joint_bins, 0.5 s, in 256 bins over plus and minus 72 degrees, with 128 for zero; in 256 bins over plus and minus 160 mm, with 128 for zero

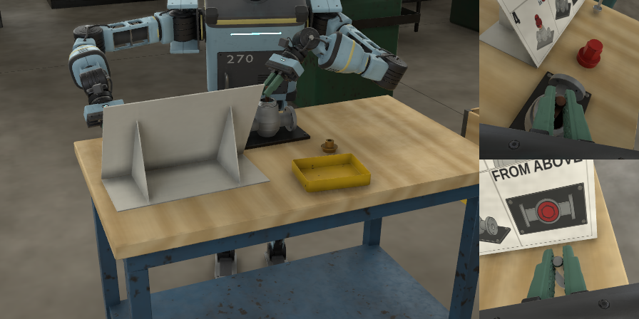R joints 114 70 -91 85 -79 33 -15, 665 -434 80, 71 32 -63, 40 -92 -1, 11. L joints 97 34 -60 128 56 -70 -148, 483 4 154, 46 -64 -62, -81 -58 0, 11. Torso joints 354. Base. Camera 2358 -181 807, -90 5 -42, 6 100 -1

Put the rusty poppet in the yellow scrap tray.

134 132 132 148 123 138 137 0 141 126 135 122 140 120 130 1 128 128 128 128
